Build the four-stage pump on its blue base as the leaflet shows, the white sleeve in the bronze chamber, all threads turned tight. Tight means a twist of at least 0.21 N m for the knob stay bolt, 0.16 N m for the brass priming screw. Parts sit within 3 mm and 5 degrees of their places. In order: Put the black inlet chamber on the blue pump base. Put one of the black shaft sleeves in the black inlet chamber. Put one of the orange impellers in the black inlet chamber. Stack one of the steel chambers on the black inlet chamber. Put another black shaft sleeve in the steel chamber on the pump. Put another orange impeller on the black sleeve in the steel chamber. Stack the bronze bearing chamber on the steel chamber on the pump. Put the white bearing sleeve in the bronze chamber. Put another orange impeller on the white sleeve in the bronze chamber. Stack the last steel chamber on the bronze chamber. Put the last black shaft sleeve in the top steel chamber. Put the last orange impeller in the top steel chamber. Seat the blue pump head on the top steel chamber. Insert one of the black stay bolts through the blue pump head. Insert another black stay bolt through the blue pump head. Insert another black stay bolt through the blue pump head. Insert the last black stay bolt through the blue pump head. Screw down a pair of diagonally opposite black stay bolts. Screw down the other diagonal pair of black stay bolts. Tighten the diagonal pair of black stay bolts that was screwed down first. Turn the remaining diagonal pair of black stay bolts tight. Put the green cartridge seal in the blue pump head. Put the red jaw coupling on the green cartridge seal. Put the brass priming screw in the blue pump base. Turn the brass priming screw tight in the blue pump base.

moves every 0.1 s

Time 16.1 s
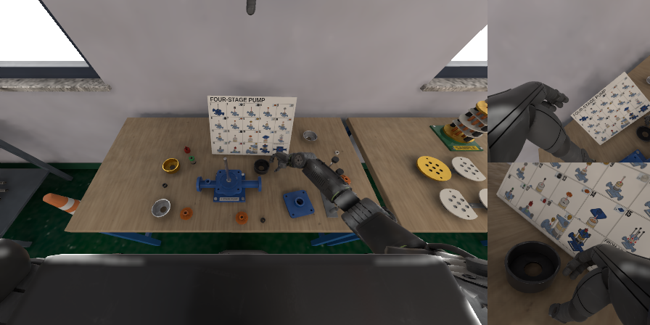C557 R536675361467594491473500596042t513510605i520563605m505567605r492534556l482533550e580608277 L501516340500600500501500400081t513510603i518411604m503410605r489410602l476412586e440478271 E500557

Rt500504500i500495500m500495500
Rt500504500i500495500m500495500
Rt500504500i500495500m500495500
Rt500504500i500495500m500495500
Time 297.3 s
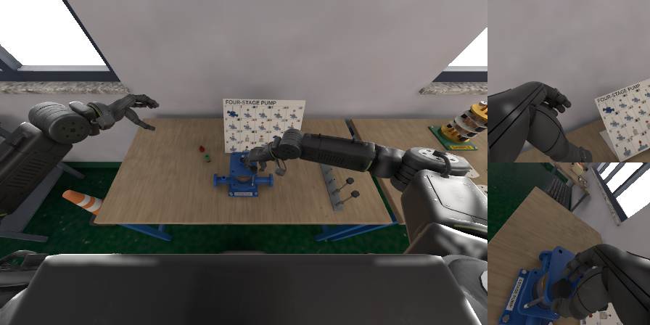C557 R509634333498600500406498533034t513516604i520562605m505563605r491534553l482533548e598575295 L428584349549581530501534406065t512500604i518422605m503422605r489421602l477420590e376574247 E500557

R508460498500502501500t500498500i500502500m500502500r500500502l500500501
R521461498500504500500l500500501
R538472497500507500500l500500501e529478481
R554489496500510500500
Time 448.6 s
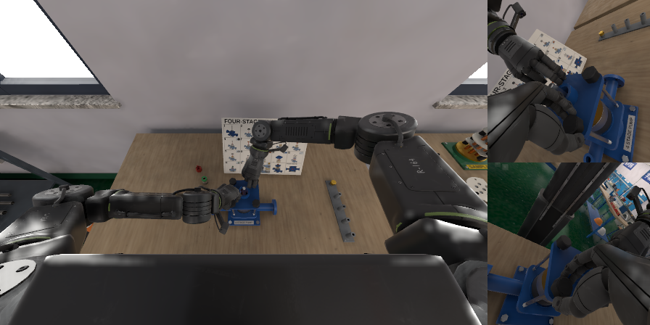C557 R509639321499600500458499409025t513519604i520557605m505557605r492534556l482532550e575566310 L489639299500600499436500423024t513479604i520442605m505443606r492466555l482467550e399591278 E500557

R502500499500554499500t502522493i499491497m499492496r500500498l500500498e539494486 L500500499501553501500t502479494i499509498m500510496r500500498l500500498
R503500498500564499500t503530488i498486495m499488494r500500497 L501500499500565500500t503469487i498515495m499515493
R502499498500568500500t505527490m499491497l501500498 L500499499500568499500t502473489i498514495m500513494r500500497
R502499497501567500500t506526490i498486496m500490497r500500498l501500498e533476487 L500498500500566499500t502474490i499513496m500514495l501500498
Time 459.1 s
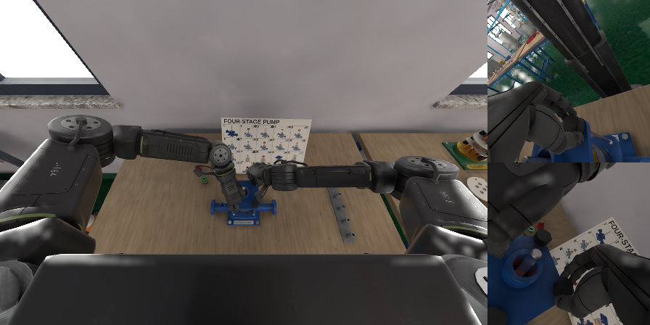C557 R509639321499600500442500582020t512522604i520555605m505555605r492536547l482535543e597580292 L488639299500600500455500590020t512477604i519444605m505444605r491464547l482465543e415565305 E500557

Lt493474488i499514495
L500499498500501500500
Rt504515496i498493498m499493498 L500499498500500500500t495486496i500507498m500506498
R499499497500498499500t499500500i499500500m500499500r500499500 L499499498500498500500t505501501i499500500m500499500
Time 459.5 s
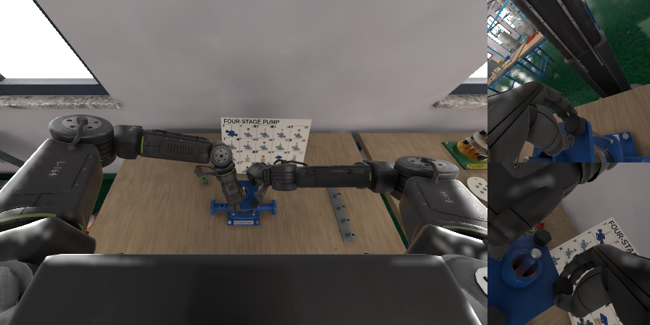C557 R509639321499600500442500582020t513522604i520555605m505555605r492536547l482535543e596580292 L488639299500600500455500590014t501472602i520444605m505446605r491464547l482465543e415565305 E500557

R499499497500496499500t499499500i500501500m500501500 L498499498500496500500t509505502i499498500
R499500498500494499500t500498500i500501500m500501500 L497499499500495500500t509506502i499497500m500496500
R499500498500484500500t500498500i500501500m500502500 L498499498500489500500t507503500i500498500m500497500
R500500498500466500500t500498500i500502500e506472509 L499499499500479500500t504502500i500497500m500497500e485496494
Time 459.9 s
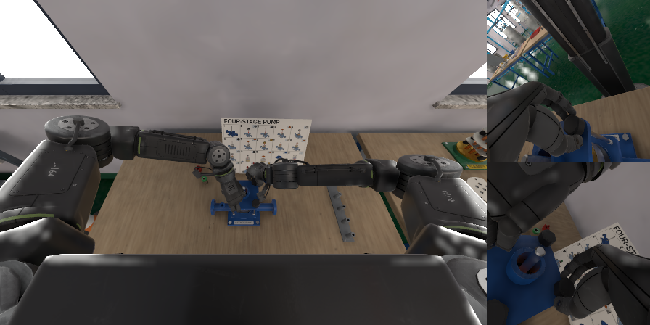C557 R509639320500600500433500574025t512519604i520557605m505558605r492535547l482535543e598578293 L488639299500600500448500585026t511480604i519441605m505442605r491464547l482465543e414565305 E500557

R500500498500451500500t500495500i500506500m500506500r500499503l500499503 L500499499500470500500t504506500i500495500m500494500r500500502l500500501
R501499499500445500500t501496500i500505500m500506499 L499500499500467500500i500496500m500496500r500501503l500502505
R500498500499446501500r500499506l501498503 L499499499500467500500t500503500m500497500r500502506l500501504
R501497503500451501500t501499500m500501500l500499503e476450529 L499499499500470499500l500501502
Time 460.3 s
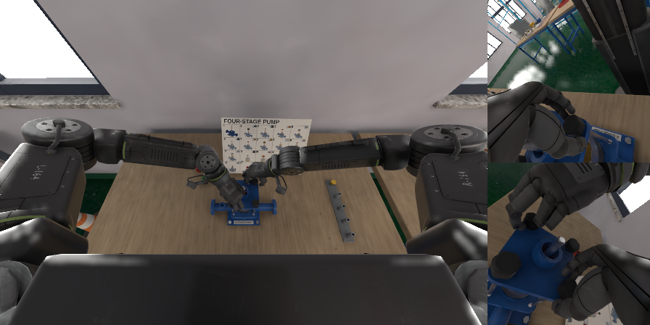C557 R509639319501600499402501522035t512516604i520562605m505564605r492534551l482533546e597563300 L488639299499600500421499561035t513485604i519437605m505438605r491466551l482467547e407563302 E500557

R501497505501455501500l500500503e482478517 L499499499500472499500t499499500r500500503l501501502
R500497504501456501500r500500502e487507507 L500499498500473499500r500500502l501501502
R499498500500450501500m500499500r500500502l500500501e485522505 L500499498500470500500r500500502
R499498498499443501500t500501500l501499502 L501499498500466500500
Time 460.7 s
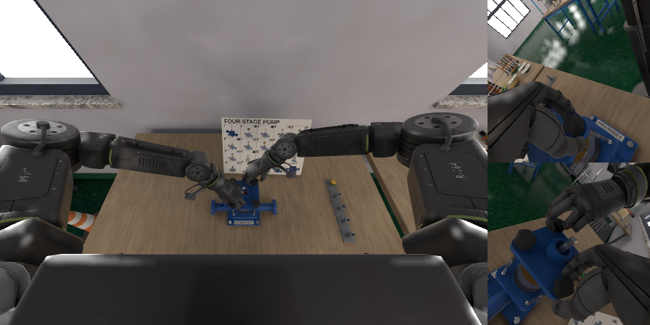C557 R510639321501600501405501469035t513515604i520562605m505563605r492534554l482533549e592560304 L488639299500600500405499531034t513484604i519437605m505437605r491466554l482467549e402562299 E500557

R499498498499437501500l500500501 L501500498500464500500r500500501l500500501
R498498499499436501500t500503500i500496500m500497500r500500501l500500501e456513518 L500500498500463500500t500497500i500503500m500503500r500500501l500500501
R498499499499435500500t500508500i500491500m500491500e448504521 L500500498500462499500t500492500i500509500m500509500
R498499499499440500500t500502500i499498500m500498500 L499499499501464499500t500498500i500502500m500501500
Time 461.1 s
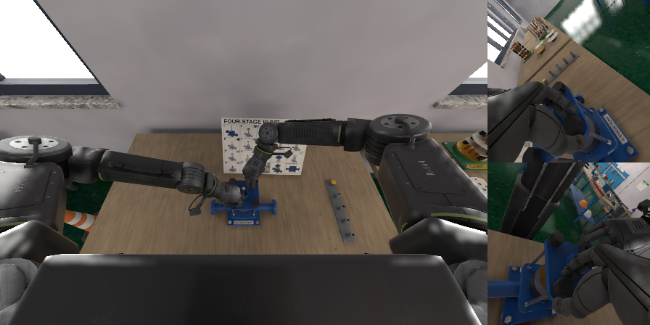C557 R509639321499600500450499413025t513520604i520557606m505558605r492534555l482533550e579565309 L488639299499600499401499490026t513480604i519442605m505442605r491466555l482468550e397567293 E500557

R499499499500459499500t501511498i499495499m500495499r500500499l501500499e463496513 L499499499501475499500t501489498i500505499m500505498r500500499l500499499
Rt502524492i498489496m500490496r500500497l501500498 L500499499501488500500t502477493i499510497m500510496r500500497l501499498
R501499499501495499500t504536484i498482494m499483493 Lt504466484i498517494m499518492
R502499498501502499500t504535484i498482494l501500498 L502499499500502500500t504468485i498518494l501500498
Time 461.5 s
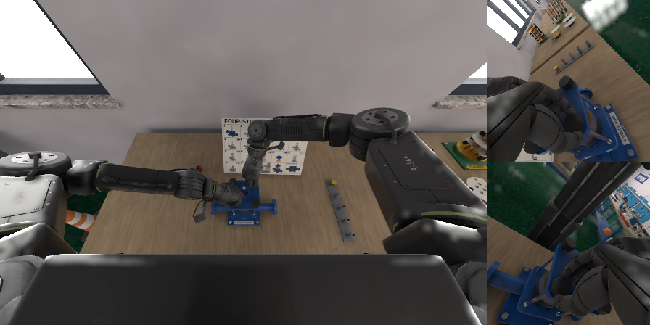C557 R509639321499600499474499403019t513523604i520556605m505554604r492534553l482533548e571564312 L488639299500600500403500474020t513476604i520443605m505443604r491466553l482467548e395573288 E500557

R502499498501508500500t504535484i498481494m499486494r500500498l500500498 L501499499500506500500t504467484i498518494m499518493r500500498l500500498
R502499498500512500500i497481493r500500498 L501499499500510500500r500500498
R502499498500515500500t505535483i497481493r500500498l500500498 L501499499500512500500r500500498l500500498
R501499498500517499500t505534483i497482493m501488494r500500498 L501499499500513500500r500500498
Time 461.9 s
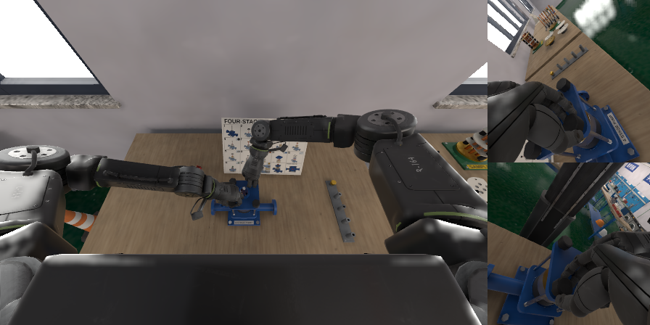C557 R509639321499600499462499408019t510523604i519556605m503553604r492534551l482533546e573564311 L488639299500600500401500485019t514476604i520443605m504444605r492466551l482467546e395570290 E500557

R501499498501517499500t506532485i498483494m501489495r500500498l500501498 L501500499500513500500
R501499498500518500500t507530486i498484494m501489495r500500498 L501500498500513500500m500516493r500500498l500499498
R501499498500517500500t508529487r500501498l500501498e512498496 L501499498500512500500t500469485i498517494m501515493r500499498
R501499498500517500500t508528488i498485495m500489495 L501499498501513500500
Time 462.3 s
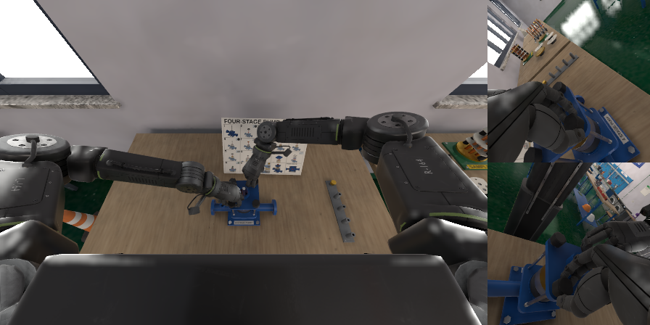C557 R509639321500600499444499417019t509523604i520556605m505554604r492534549l482534544e578565309 L488639299500600500400500499019t517476604i521444605m504445605r492466549l482466544e397566293 E500557

R500499498501517500500t509528489l500501499 L501499498500513500500t498470486m501514493l500499499
R501499498501517500500r499501499 L501500497500513501500i497516495m500514494r500499499
R501499498501517500500t509527489m500490496 L501500497500513501500t495471487
R501499498500517500500t510527489 L501499497500513500500i497515495
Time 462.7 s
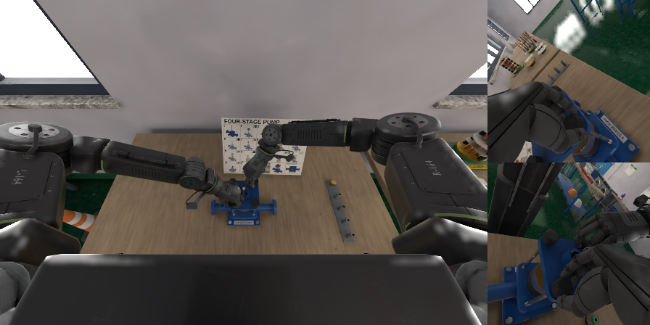C557 R509639321500600500430500429019t508523604i521555605m504554604r491535548l482535543e582564308 L488639299500600500401500514019t518475604i520444605m504445605r492465548l482465543e400561296 E500557

R500499498500518500500 L501499498500513500500t494472487m501513494r500499499
R500499498500517500500e512496495 L501500497500513500500
R500499498500517500500 L501500498500513500500e510495508
R500499497500517500500t512527489i497486495r500501499 L501499498500513500500t492472487
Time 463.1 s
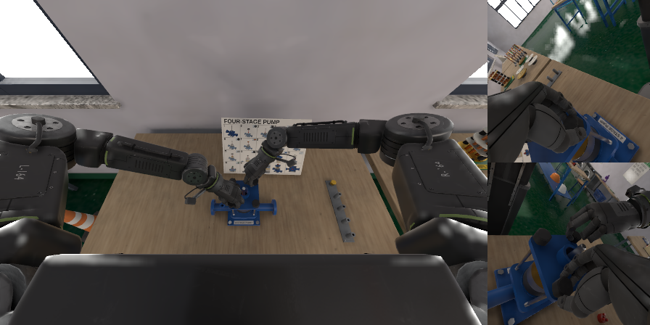C557 R509639321500600500417500444018t508523604i521555605m504554604r491535547l482535543e586563306 L488639299500600500404500527018t519475604i519444605m504445605r492464547l482465543e402559299 E500557

R500499498500518500500 L501499498500513500500
R500499497500516501500 L500499499500512500500
R500499497500511501500t514527489 L501500499500509500500t490472487i499513495
hold
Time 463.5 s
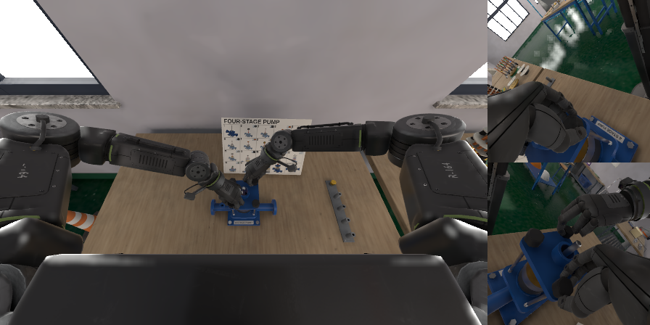C557 R509639321499600500409499458018t507523604i520555605m504554604r491536547l482535543e589562305 L488639299500600500408500539017t519475604i520445605m504445605r492464547l482465543e404559300 E500557

Rt516527489 Lt488473487
R500499497
L501499500t488472487i498510497m501514494
Rt514526490m500492497 Lt489471486i498510497m500515493
Rt508513497i498493498m500496498
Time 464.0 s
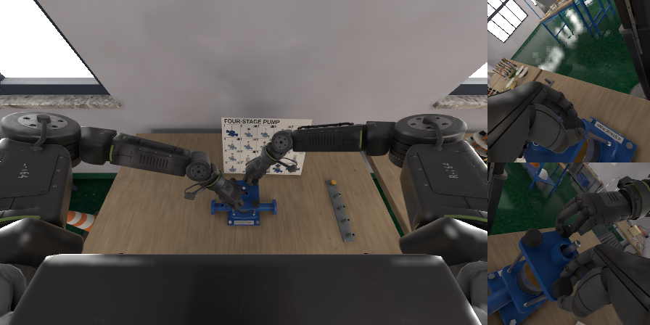C557 R509639321499600500409499459018t508523604i520555605m504554604r491536547l482535543e589562305 L488639298500600499408500540017t517475604i520447604m505444605r492464547l482465543e404559300 E500557

Rt499500500i500501500m500501500
Rt500499500
Rt501499500i500502500m500502500 Lt489472487
Rt502499500i500503500m500502500
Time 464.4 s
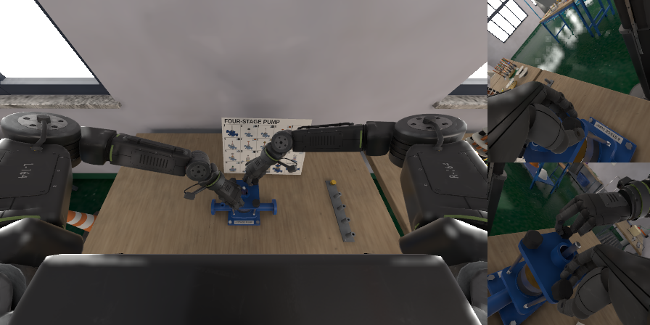C557 R509639321499600500409499459024t506519604i520556605m504555604r491536547l482535543e590562305 L488639299500600499408500540017t516475604i520447604m504443605r492464547l482465543e404559301 E500557

Rt502499500i500504500m500504500
Rt505495500i500505500m500506501r500500501l500500502
Rt506496500m501505501r500498505l501498504 Lt489474487i499508498m501516493
Rt506497500m501504501r500499504l500499503
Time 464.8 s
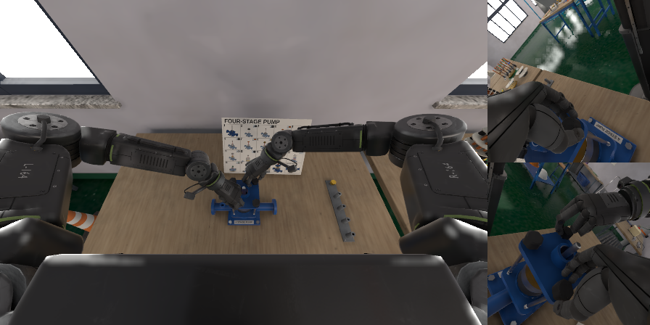C557 R509639321499600500409499459033t511515604i520561605m505561605r491535550l482534545e590562306 L488639299500600499408500540017t516475604i520448604m505443605r492464547l482465543e404559301 E500557

Rt503500500i500501500r500497504l501498504
R501493500r500498503l500499503 Lt489475488i498506498m500515494
R501483500i500502500m500502500l501499503e503486501 Li498505498m499514494
R501472497r500500502 Lt489476489
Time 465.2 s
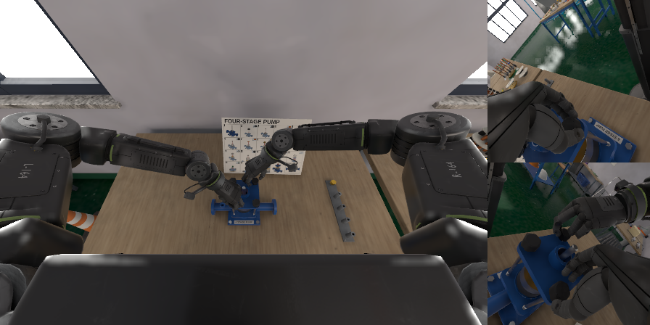C557 R509636321499600500409499459035t513515604i520563605m505563605r492533553l482533549e590561306 L488639299500600499408501540017t515475604i520448604m506443605r492464547l482465543e404559301 E500557

R502466493m500501500
R502467481500500500500l500500501
R502472466r500501501
R501482454e511482494 Lt489475488i499506498m500516493
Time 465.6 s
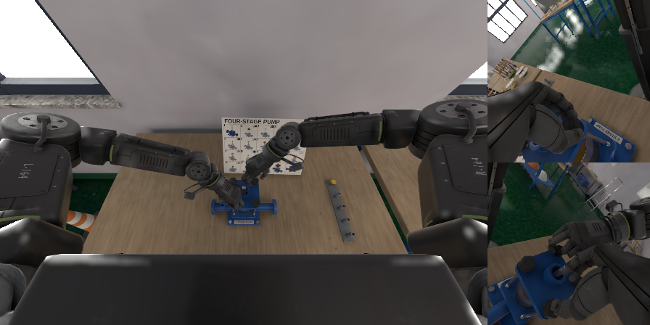C557 R510625314500600500409500459035t513515604i520564605m505564605r492533555l482533550e594553305 L488639299500600499408501540017t515475604i520448604m505443605r492464547l482465543e404559301 E500557

R501490448500499500500e508485495
R501502455499498500500r500500501e503493498
R501513469499497500500 Lt491475489m500515494
R501516483 Lt495488496i500503499m500507497
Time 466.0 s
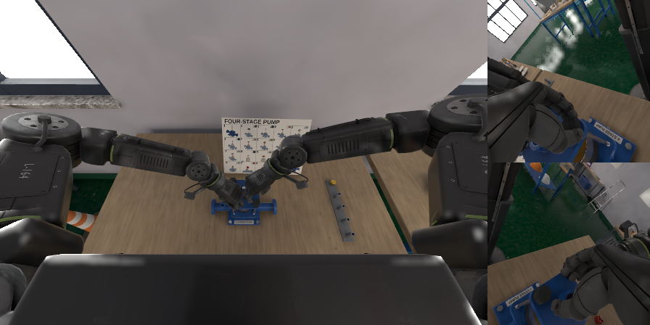C557 R509627301500600501410500457035t513515604i520564605m505564605r492533556l482533550e596550304 L488639299500600499408500540017t515475604i520448604m506443605r492464547l482465543e404559301 E500557

Lt500501500i500499500m499500500
R501505497 Lm499499500
Lt498502500i499498500m500498500
Lt497501500i499499500m500498500
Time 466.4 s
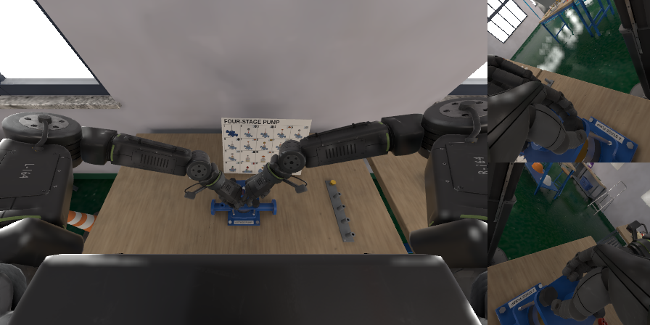C557 R509629299500600500410500457035t513515604i520564605m505564605r492533556l482533550e595552303 L488639299500600500408500540023t517478604i520444605m505441605r492464547l482465543e404559301 E500557

Lt498502500i500498500m500497500
Lt497506500i500494500m500496500r500502502l500500502
Lt496506500i500493500m500498500r500502505l501502504
Lm500499500r500501504l500501503
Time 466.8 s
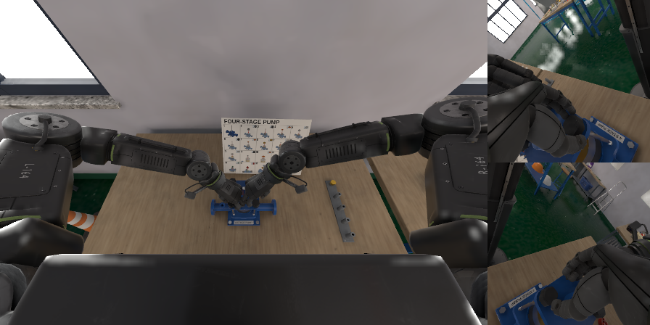C557 R509629299500600500410500457035t513515604i520564605m505563605r492533556l482533550e595552303 L488639299500600500408500540033t514484604i520438605m505438605r492466550l482466545e404559301 E500557

Lt498501500i500498500r500500503l501502504
L500493499r500500502l500501503
L500483499t500501500i500500501m500499500l500501503
L500472502t500501500r500500502
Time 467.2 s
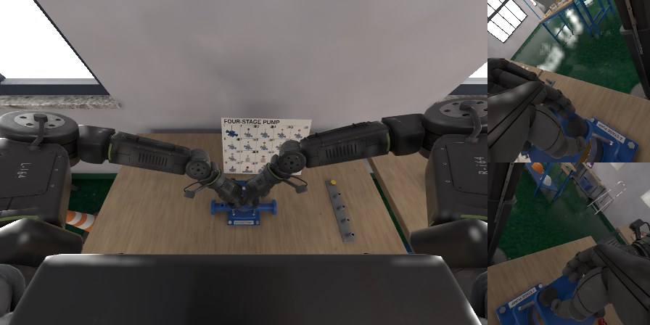C557 R509629299500600500410500457034t513515604i520564605m505561605r492533556l482533550e595552303 L488637299500600500408500540034t512485604i520437605m505439605r492466553l482467549e404558300 E500557

L500466506m500498500
Rm500504500 L501465518m500496500r500500502
Rm499506501 L502470533500501500500l501500501e504487504
Rm499505500 L502479546m500494500
